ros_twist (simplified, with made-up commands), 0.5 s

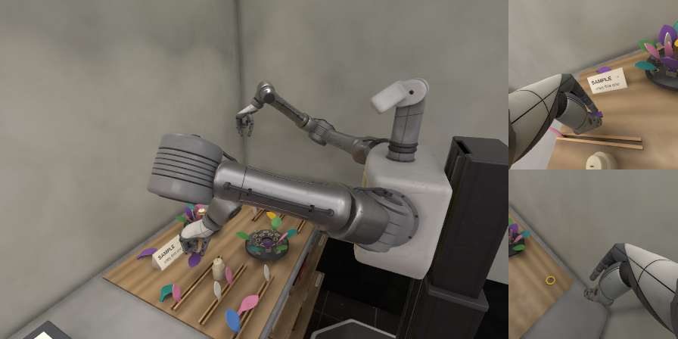R 724 -340 330, -1 -1 -100, 96 27 -1, 10, tips 16 32 134, 17 68 135, 7 48 80, -11 44 71. L 591 240 80, 8 -5 -100, -89 -45 -5, 2, tips 16 -36 134, 17 -61 135, 7 -48 73, -11 -45 65. Base. Camera 100 726 641, 44 -81 -38, -88 -47 -3

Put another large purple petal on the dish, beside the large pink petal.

right_twist: {linear: {x: 0.000, y: -0.002, z: -0.001}, angular: {x: 0.00, y: 0.00, z: 0.00}}
right_gripper: {position: 0.010}
right_thumb: {thumb_x: 0.000, thumb_y: 0.000, thumb_z: 0.000}
right_index: {index_x: 0.000, index_y: 0.000, index_z: 0.000}
right_middle: {middle_x: 0.000, middle_y: 0.000, middle_z: 0.000}
right_ring: {ring_x: 0.000, ring_y: 0.000, ring_z: 0.000}
left_twist: {linear: {x: -0.094, y: -0.125, z: 0.066}, angular: {x: 0.26, y: 0.27, z: 1.10}}
left_gripper: {position: 0.000}
left_thumb: {thumb_x: 0.000, thumb_y: -0.004, thumb_z: -0.002}
left_index: {index_x: 0.001, index_y: 0.003, index_z: 0.001}
left_middle: {middle_x: 0.000, middle_y: 0.000, middle_z: 0.000}
left_ring: {ring_x: 0.000, ring_y: -0.002, ring_z: -0.002}
cmd_vel: {linear: {x: 0.000, y: 0.000}, angular: {z: 0.000}}
